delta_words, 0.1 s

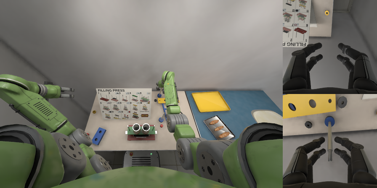R 190 705 554, 2 93 37, -100 0 5, 24, tips 18 -20 147, 18 20 147, -18 20 146, -18 -20 147. L -461 481 330, -1 87 50, -100 0 -1, 42, tips 19 29 147, 18 -29 147, -18 -28 146, -18 29 146. Base. Camera 1674, 0 83 56, 100 0 0

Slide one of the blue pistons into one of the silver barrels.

R right 0 close 7t500505500i500496500m500497500r500504500 L right 0 tipaway 0 open 1t500500500i500500500m500500500r500500500 B500500500
